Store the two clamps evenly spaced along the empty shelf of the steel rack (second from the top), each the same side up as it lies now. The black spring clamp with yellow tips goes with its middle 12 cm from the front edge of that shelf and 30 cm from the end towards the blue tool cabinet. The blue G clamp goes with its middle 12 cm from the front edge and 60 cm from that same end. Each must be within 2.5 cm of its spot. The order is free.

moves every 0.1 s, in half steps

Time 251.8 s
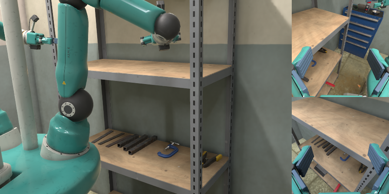C514 R511514509495522597600493507096e448475468 L400514578597515480481492402096e322483525

R500498500 L500498500
R500502500 L500502500
R500510500e500512500 L500510500e500512500
R499520498e500526500 L500522500e500526500
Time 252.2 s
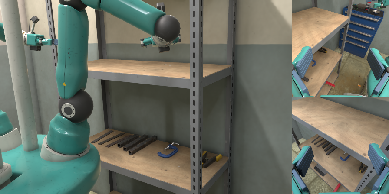C514 R511516509495522597600493507096e449476468 L400516578597515480481492402096e322483525

R499532498e500536500 L499532498e499536498
R500540500e502540499 L499540498e500540500
R500550500e504542499 L500550500e501542504
R500546500e504540499 L500546500e499542503
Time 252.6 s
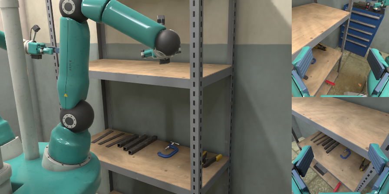C514 R510527509495522597600493507096e449485468 L399527578597515480481492402096e322492525

R500538500e500540500 L500538500e500540500
R499536498e500540500 L499534498e500540500
R499538498e500540500 L499536498e500540500
R502538499e502540499 L500538500e500540500
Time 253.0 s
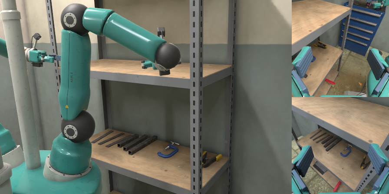C514 R510536509495522597600493507096e449494468 L399535578597515480481492402096e322501525

R502536499e500540500 L500536500e500540500
R500536500e500540500 L502536499e500540500
R500538500e500540500 L502538499e500540500
R500538500e500540500 L500538500e500540500
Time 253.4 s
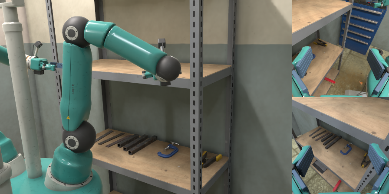C514 R511544509495522597600493507096e449503468 L400544578597515480481492402096e322510525

R500536500e498540501 L500536500e500540500
R499536498e498540501 L499536498e500540500
R499538498e500540500 L499538498e500540500
R500538500e500540500 L500538500e500540500
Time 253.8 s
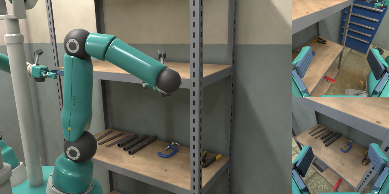C514 R511552509495522597600493507096e449512468 L400552578597515480481492402096e322519525

R500536500e500540500 L500536500e500540500
R500528500e496540501 L500530500e501540497
R499518498e496532501 L499518498e499532496
R499508498e498516501 L499506498e501516497
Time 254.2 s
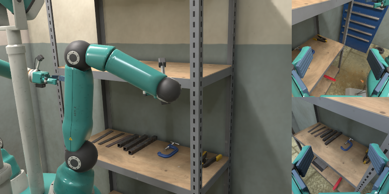C514 R510559509495522597600493507096e448520468 L399559578597515480481492402096e322527525

L500500500
hold
hold
hold
R502508506497502502500
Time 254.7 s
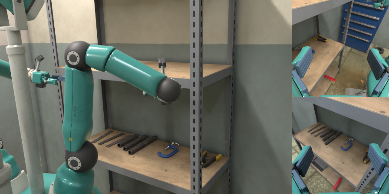C514 R511559509495522597600493507096e448520468 L400559578597515480481492402096e322528525

R502522513491506504500
R504542524483512507500
R505558533477518508500
R505568537472520509500
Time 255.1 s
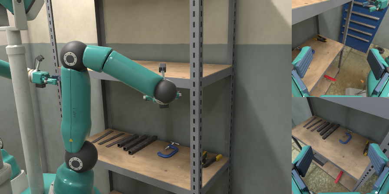C514 R512568514502533594600498499096e445520466 L400559578597515480481492402096e322528525

R505574537471522510500
R507576536471524510500
R507578536471524510460
R505580537472524509460
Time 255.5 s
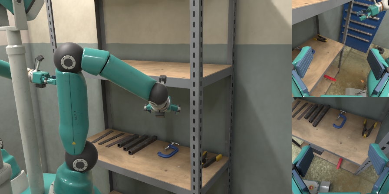C514 R513585522513554583598504482096e444521459 L399559578597515480481492402096e322528525

R506584539474526508460
R509586542476530507460
R512586547477532505465
R517584551480532506500
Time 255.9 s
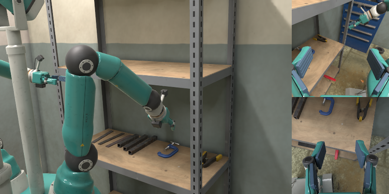C514 R515605532526569568592504461049e455523455 L399559578597515481481492402096e322528525

R522584555482534505500
R530580559485534503500
R535574561490534499500
R544570560493532497500
